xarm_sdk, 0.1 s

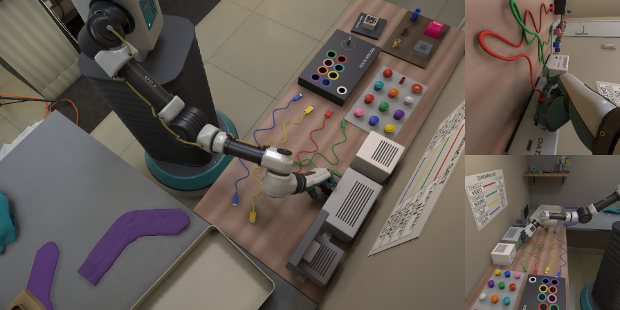R 716 -366 38, 72 -28 -64, 38 93 2, 7, tips 19 31 106, 21 62 107, 7 45 63, -10 43 56, -22 42 51. Base. Camera 565 -708 1012, -17 39 -91, 97 22 -9
arm.set_servo_cartesian([716.1, -366.4, 37.6, 178.1, 50.0, 156.5])
arm.set_gripper_position(62)
arm.move_thumb(19.3, 31.4, 105.7)
arm.move_index(20.9, 61.9, 107.5)
arm.move_middle(6.6, 44.9, 62.6)
arm.move_ring(-10.2, 43.2, 55.6)
arm.move_little(-22.0, 42.1, 50.6)
base.move(0.0, 0.0, 0.0)

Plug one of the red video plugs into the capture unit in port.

arm.set_servo_cartesian([717.4, -368.0, 38.0, 178.4, 50.5, 156.5])
arm.set_gripper_position(0)
arm.move_thumb(19.3, 35.4, 103.7)
arm.move_index(20.9, 56.9, 105.5)
arm.move_middle(6.6, 45.0, 62.5)
arm.move_ring(-10.7, 43.7, 55.2)
arm.move_little(-21.6, 41.9, 50.8)
